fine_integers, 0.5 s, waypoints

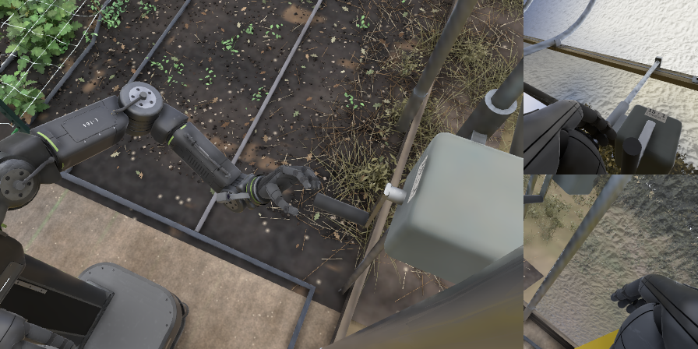R 345 49 1374, 0 0 -100, 100 0 0, 81, tips 13 -10 103, 18 89 104, 3 90 105, -11 90 102, -24 88 86. L 556 422 1174, 79 -45 41, -12 -78 -62, 44, tips 13 -11 104, 18 -67 106, 3 -68 105, -10 -68 102, -23 -70 91. Camera 632 132 1909, -20 37 -91, 91 41 -3
34496,4866,137444,-22224,-22203,40,8060,1252,-1034,10329,1776,8898,10428,330,8961,10528,-1056,8989,10218,-2367,8784,8577,55602,42168,117358,-13053,9520,-24708,4380,1280,-1121,10441,1763,-6737,10559,343,-6786,10487,-1040,-6805,10222,-2294,-7022,9142

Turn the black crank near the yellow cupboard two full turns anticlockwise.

34500,4827,137445,-22230,-22200,32,8060,1252,-1034,10329,1776,8898,10428,330,8961,10529,-1056,8989,10218,-2367,8783,8577,58262,44073,116849,-10968,7144,-26327,4346,1284,-1068,10460,1764,-6802,10555,340,-6774,10524,-1046,-6793,10216,-2335,-7037,9126
